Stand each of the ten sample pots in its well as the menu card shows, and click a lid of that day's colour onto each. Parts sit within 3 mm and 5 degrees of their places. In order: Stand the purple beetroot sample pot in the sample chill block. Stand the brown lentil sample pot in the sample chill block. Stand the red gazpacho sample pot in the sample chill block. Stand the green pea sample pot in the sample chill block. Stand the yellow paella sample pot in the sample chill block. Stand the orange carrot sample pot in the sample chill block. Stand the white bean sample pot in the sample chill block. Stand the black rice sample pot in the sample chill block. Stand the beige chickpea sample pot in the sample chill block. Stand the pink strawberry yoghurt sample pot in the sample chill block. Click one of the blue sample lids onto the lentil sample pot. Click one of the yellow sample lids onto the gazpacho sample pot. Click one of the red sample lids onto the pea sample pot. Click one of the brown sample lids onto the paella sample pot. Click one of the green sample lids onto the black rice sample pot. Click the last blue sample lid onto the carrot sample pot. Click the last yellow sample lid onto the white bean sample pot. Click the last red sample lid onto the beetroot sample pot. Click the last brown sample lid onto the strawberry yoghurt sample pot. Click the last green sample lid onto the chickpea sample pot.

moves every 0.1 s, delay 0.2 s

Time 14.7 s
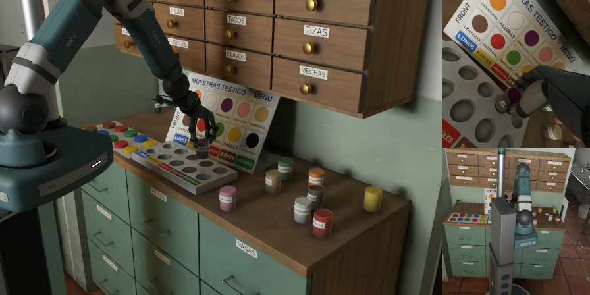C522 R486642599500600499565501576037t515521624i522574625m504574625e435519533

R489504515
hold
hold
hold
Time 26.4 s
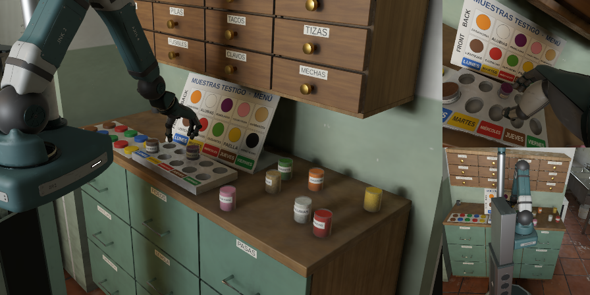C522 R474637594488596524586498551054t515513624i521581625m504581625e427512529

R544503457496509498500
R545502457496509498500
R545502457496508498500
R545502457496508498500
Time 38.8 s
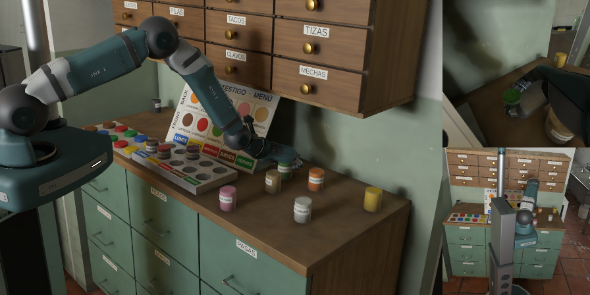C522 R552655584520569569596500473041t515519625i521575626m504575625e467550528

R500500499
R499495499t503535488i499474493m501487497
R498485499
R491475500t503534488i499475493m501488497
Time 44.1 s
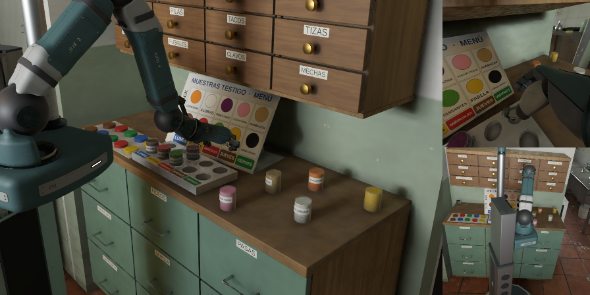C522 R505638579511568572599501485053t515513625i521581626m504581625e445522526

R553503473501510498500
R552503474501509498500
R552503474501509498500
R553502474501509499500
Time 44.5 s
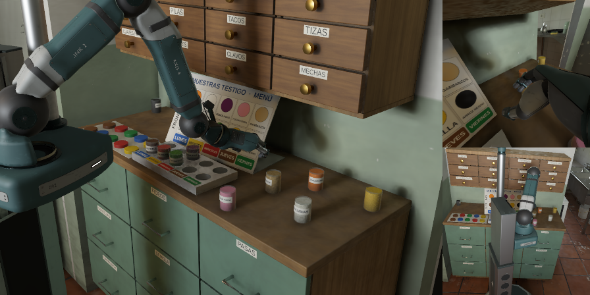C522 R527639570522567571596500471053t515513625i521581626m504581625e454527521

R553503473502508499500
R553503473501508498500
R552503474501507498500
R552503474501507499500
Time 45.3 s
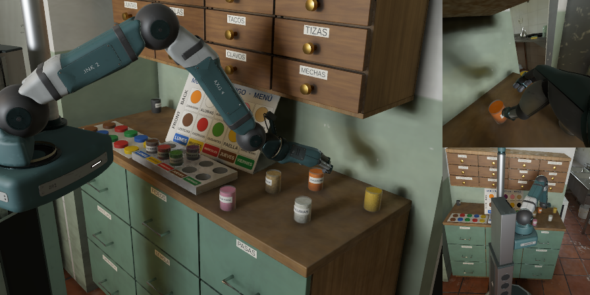C522 R570641550539564567587499451053t515513625i521581626m504581625e470543512

R553505475501506499500
R551505477501505499500
R542506481501504500500
R531506486501503500500
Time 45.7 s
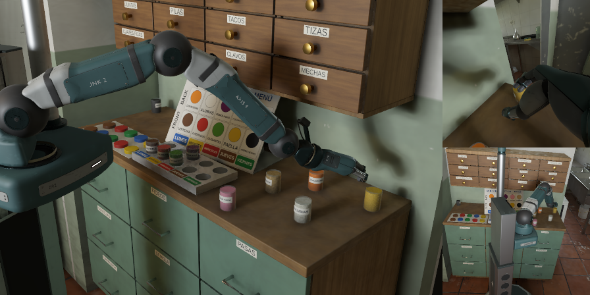C522 R592643541544562564583499444053t515513625i521581626m504581625e477558508

R517504492501502500500
hold
hold
hold
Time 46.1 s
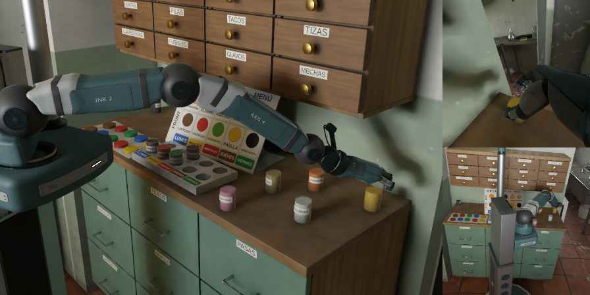C522 R606645536547562563580500440053t515513625i521581626m504581625e481573505

R499505499
R499511499
R499517500
R500519500
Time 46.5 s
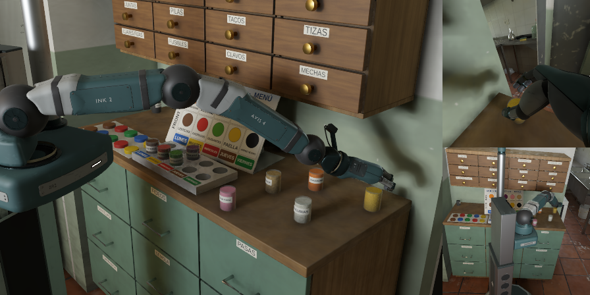C522 R606646535547562563580500440053t515513625i521581626m504581625e481573505

R500516500
R500512500t500506500i500494500m500494500
R500506500t500504500i500498500m500499500
R499505500t501516498i500491499m500495499
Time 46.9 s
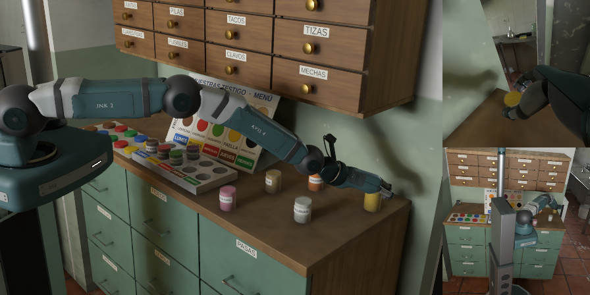C522 R606653535547562563580500440053t515513625i521581626m504581625e481579505

Rt500504500i500494500m500495500
Rt500498500i500498500m500496500
Rt500507499i500495499m500499500
Rt501524494i500487497m500496499
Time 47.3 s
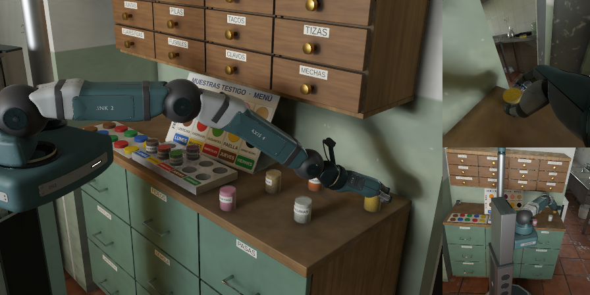C522 R606655535547562563580500440041t516520624i521576626m504576625e481581505

R500499500t503536488i499479494m500491497
R499491500t503536487i499477494m500490497
R497482500t503536487i499475493m500488497
R488474504500499499500
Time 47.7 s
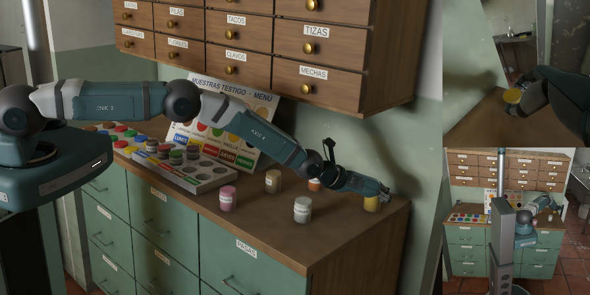C522 R606655535547562563580500440038t515522624i521575625m504575625e481581505

R477473508500498499500
R464478512500497499500t504533489i500476494
R454483515500497500500t504532489i500478494m501489497
R450487518500496500500t503530490m501490497
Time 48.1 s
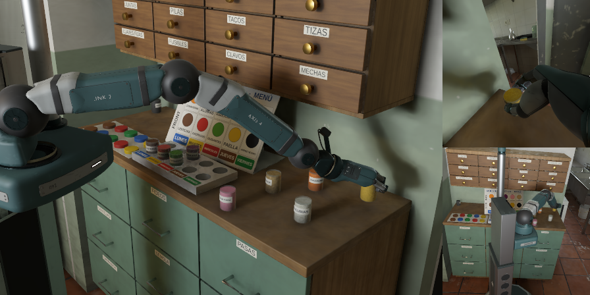C522 R601646537547561564581499441037t515522624i520575625m504575625e480568506

R449489521500495500500t503529491i499480495
R448491522500495500500t503528491i499481495m500491497
R448491522500495501500t503527492m500491498
R448492522500495501500
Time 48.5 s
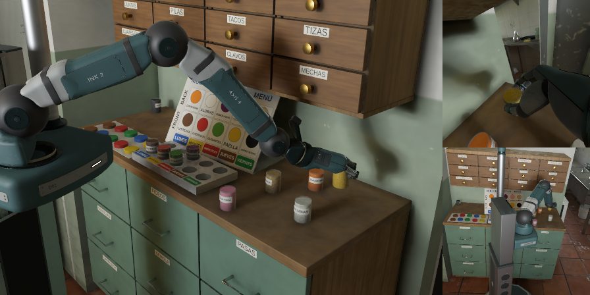C522 R582640543544561566584498445038t515522624i521574625m505575625e473548509

R448493522500494501500
R448494522500494501500
R448495523500493500500
R448497523500493500500
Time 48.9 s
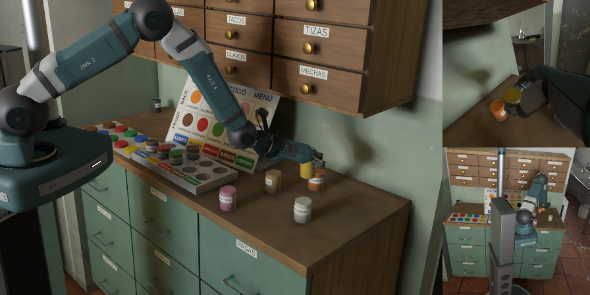C522 R560637551539561569587499451038t515522624i521574625m504575625e465536512

R448499523500493501500
R448502523500493501500
R447504523500492501500
R448506523500492500500
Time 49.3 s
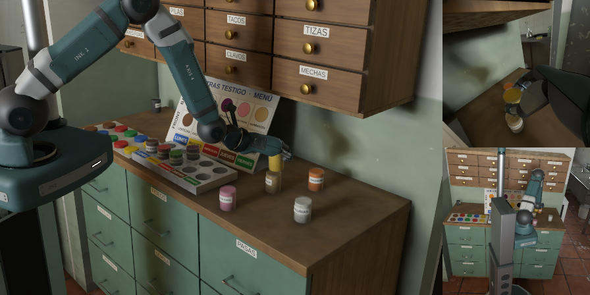C522 R539635559533561572591499459038t515522624i521574625m504575625e457528516

R448507523500491500500
R448508523500491501500
R448509522500491501500
R449510522500490500500
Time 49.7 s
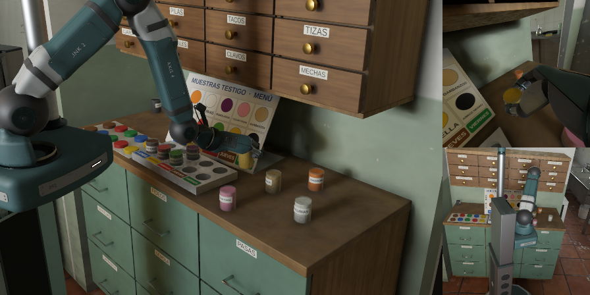C522 R518637567525561575595499470038t515522624i521574625m504575625e452525521

R449511522500490500500
R449512522500490501500
R451513520500490501500t504527492
R460511517500491500500
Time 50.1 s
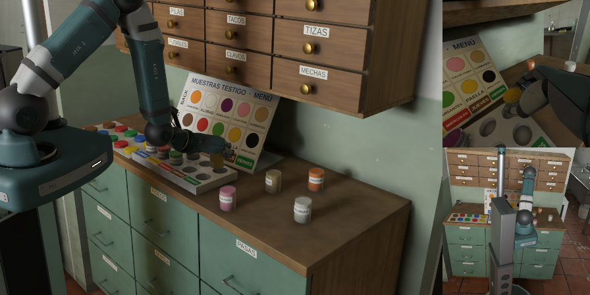C522 R497641576514562577599499483038t515522624i521574625m504575625e448525528

R470509513501493500500
R483505508
hold
hold
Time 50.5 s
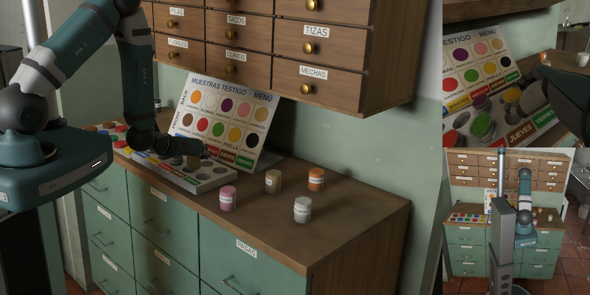C522 R480646582505562579600499495038t516522624i521574625m504575625e445528536

hold
R498501501498499500500
R498503502497498500500
R499507501
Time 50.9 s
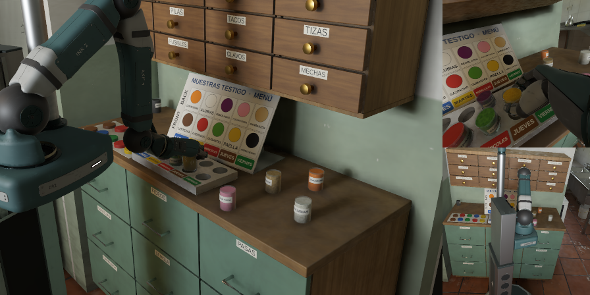C522 R479647583503561579600500496038t516522624i521574625m504575625e445529537

R500511500499499500500
R500513500
R500512500t502521495i499486497m500494498
R500508500t501507499i500495500m500498500
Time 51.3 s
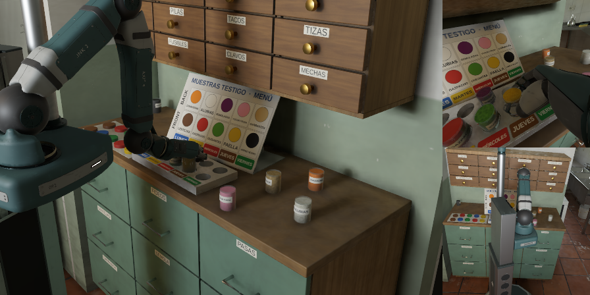C522 R478649583502564577600499498038t516522624i521574625m504575625e445531538

R500504499t500499500i500501500m500501500
Rt500497500i500503500m500503500
R500501499500500500500t500496500i500505500m500505500
R500500500t499494500i500505500m500505500
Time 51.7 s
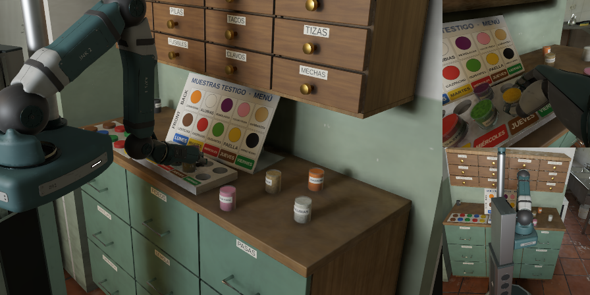C522 R478653583502564577600499498040t517520624i521575626m504575625e447534540

Rt499496500i500502500m500501500
Rt499498500i500499500
Rt499500500
R500494500
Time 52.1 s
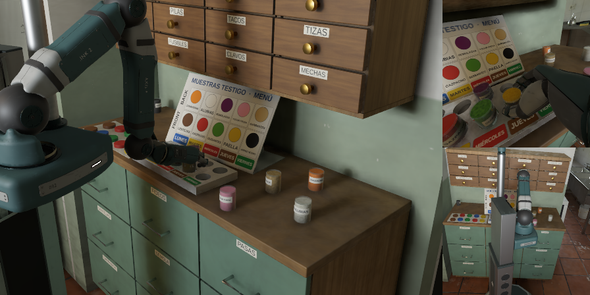C522 R478653583502564577600499498051t516514624i521580626m504580625e447534540

R500484500
R502473499499500499500
R506466499497499498500
R514468499494498495500t500498500i500502500m500502500
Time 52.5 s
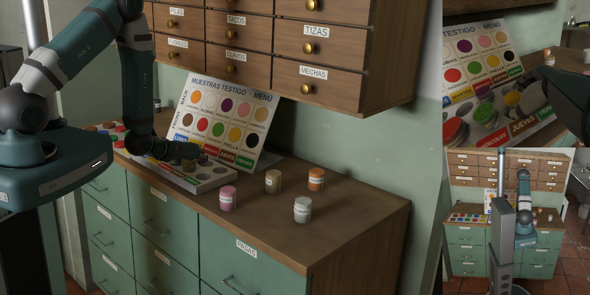C522 R478649583502564577600499498050t515514624i521579626m504579625e446531539

R524476498490496491500
R531485497487495489500i500502500
R534492496486495489500
R534496495485494488500
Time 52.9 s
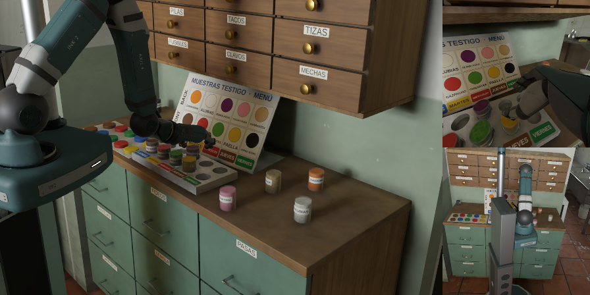C522 R485638582506571570599490502053t515513624i521580626m504581625e440520530

R534499495484493488500
R534501494484493489500
R533502494485493489500
R533502494485493489500
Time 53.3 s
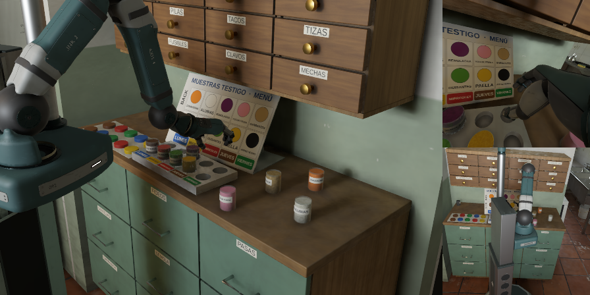C522 R500637581513583554596476515053t515513624i521581626m504581625e442519526

R533502494485493490500
R533502494484493490500
R532502494484492490500
R532503494484492490500
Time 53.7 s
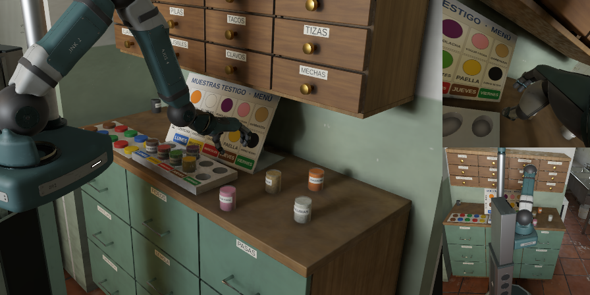C522 R513638578521591536589467531053t515513624i521581626m504581625e446521525

R532504495485492491500
R532504495485492491500
R532503494484492491500
R531503494484491491500
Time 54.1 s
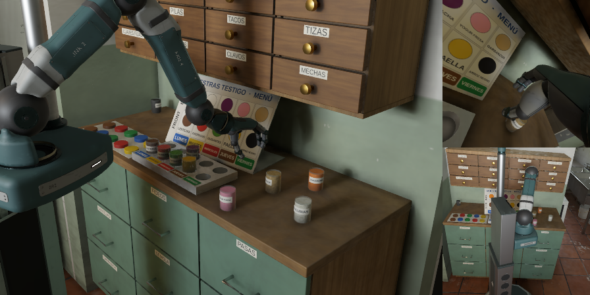C522 R527640575530593518580464549053t515513624i521581626m504581625e450525524

R531504494484491491500
R531505494484491491500
R531504495484491492500
R531504495484491492500
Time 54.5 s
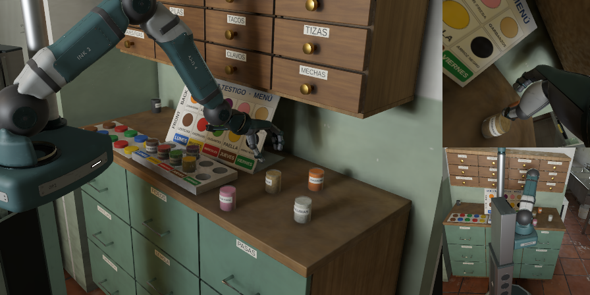C522 R540642573541591501568469566053t515513624i521581626m504581625e455530524

R531504494485491492500
R531505494485491492500
R531505495484491492500
R531506494484490492500
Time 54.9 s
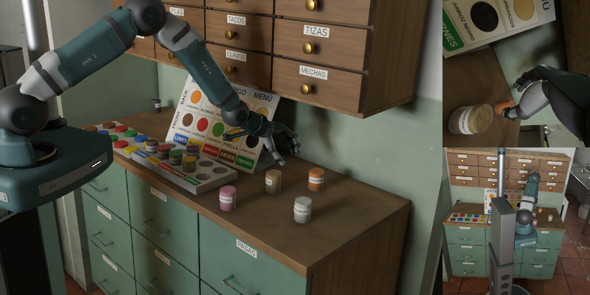C522 R554643570552585487555479581053t515513624i521581626m504581625e460536524

R531506494484490492500
R527506494486491493500
R521505496489493495500
R513503497493496497500
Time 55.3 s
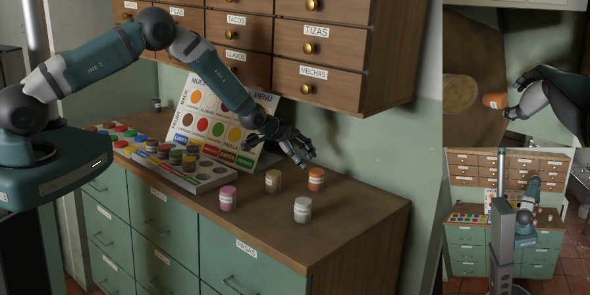C522 R567645567563574477542493591053t515513624i521581626m504581625e466545524

R506500498
hold
R500500500500500500500
hold
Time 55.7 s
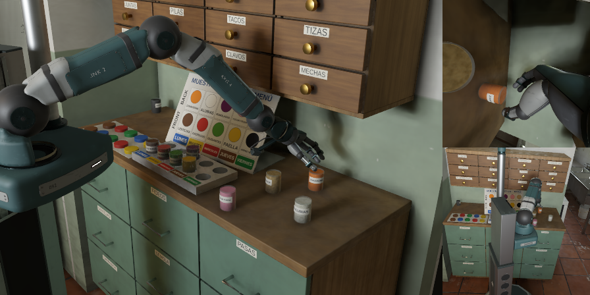C522 R572646566567570474537500593053t515513624i521581626m504581625e468549524

hold
R499509500
R499519500
R500522500
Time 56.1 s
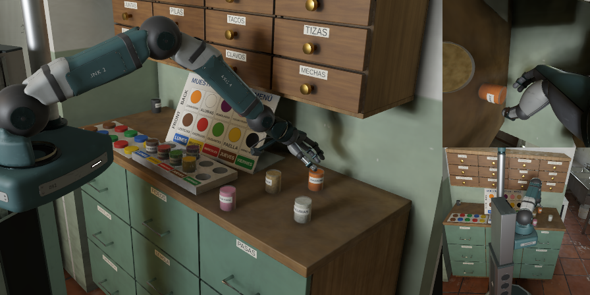C522 R572647566567570474537500593053t515513624i521581626m504581625e468550524

R500518500t500506500i500494500m500494500
R500512500t500504500i500498500m500499500
R499507500t501516498i500491499m500495499
Rt500504500i500494500m500495500
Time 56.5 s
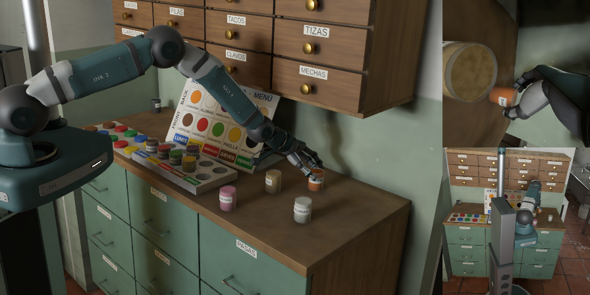C522 R572655566567570474537500593048t515515624i521578626m504578625e470555525

Rt500497500i500498500m500496500
Rt500505499i500496499m500499500
Rt502523495i500488497m500497499
R500498500t503536489i499480495m500492498
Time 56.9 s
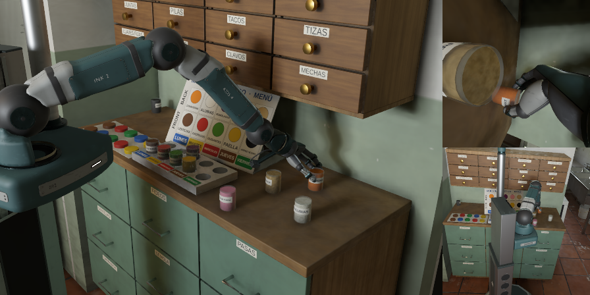C522 R572656567567570474537500593042t515518624i521575626m504575625e470556525

R499490500t504537487i499477494m500490497
R496480502500499500500t504536487i499475493m500488496
R486471506500498499500i499474492m500487496
R474469511500496500500i499474493
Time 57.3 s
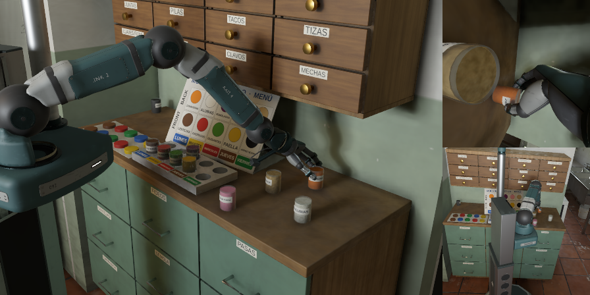C522 R572654567567570474537500593037t515523624i521575625m504575625e470555525

R461473517500495500500t504533488i499475493m501488497
R453479522500494500500t503532489i499477494m501489497
R448486524500493500500t503530490i499478494m501490497
R447490525500492500500t503529491i500479495
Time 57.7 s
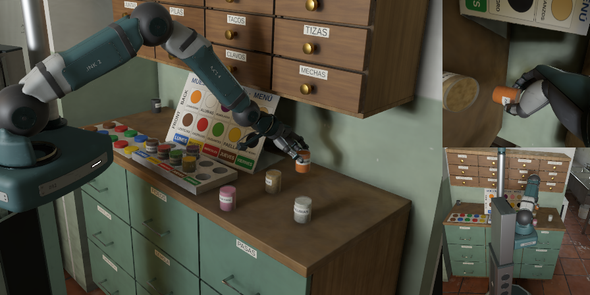C522 R560642572569569478531500595037t515522624i521575625m504575625e464542526

R447492526499491501500t503528491m500491497
R448494527499491501500m500491498
R448496529500491500500t502527492i499480496
R449498531500490500500
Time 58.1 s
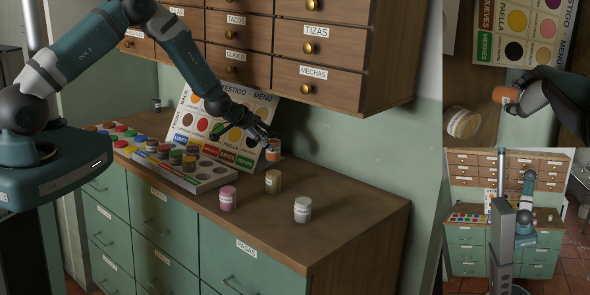C522 R538638583571569485520500598038t515522624i522575625m504575625e453531529

R451500535500490500500
R453501537500490501500t502525492i498481495
R454503538500490501500t502525493i499482495m500492497
R455504538500489500500t502524494m500492498
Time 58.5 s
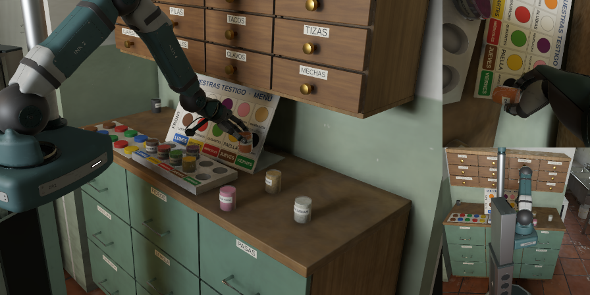C522 R518637596572569496506500600038t515522624i522575626m504575625e445526534

R454504539501489500500t502525493
R453505538501489500500t502527492i499482496m501492498
R452506536500489500500
R450507533500489500500t503529491i499481495m500491497
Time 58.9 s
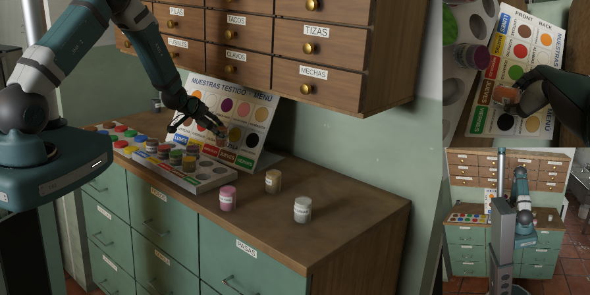C522 R500639612572569507491500600038t515521624i522574625m504574625e438526541

R448507529500489501500i499480495
R445508524500489501500
R444509521500489500500
R446511518500490500500
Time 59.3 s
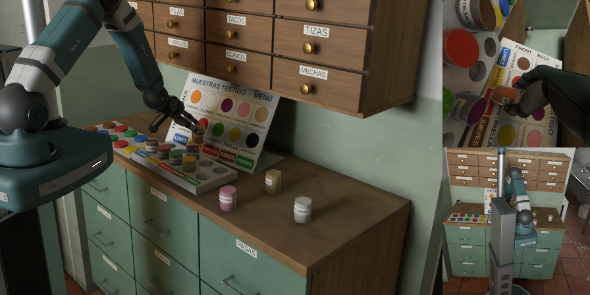C522 R480642625570569517476500597038t515522624i522574625m504574625e430528547

R454511514500492501500
R465509510500494501500
R480505506500496500500
hold
